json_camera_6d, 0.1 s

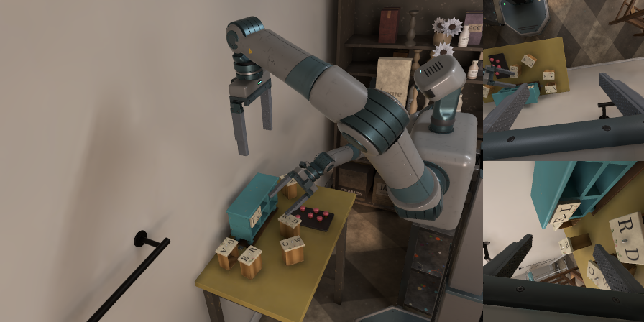R 162 182 1539, -73 68 -1, 62 66 42, 112. L 38 -62 944, 11 84 53, -48 52 -71, 128. Base. Camera 1199, -11 -84 -53
{"right": {"position": [0.162, 0.182, 1.539], "rotation": [-0.299, -0.299, 0.906, 0.616, 0.665, 0.423], "gripper": 0.112}, "left": {"position": [0.038, -0.062, 0.944], "rotation": [0.869, 0.178, -0.461, -0.481, 0.516, -0.709], "gripper": 0.128}, "base": [0.000, 0.000, 0.000]}

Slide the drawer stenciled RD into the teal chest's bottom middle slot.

{"right": {"position": [0.177, 0.187, 1.541], "rotation": [-0.090, -0.113, 0.989, 0.896, 0.425, 0.130], "gripper": 0.112}, "left": {"position": [0.038, -0.062, 0.944], "rotation": [0.869, 0.178, -0.461, -0.481, 0.517, -0.708], "gripper": 0.128}, "base": [0.000, 0.000, 0.000]}
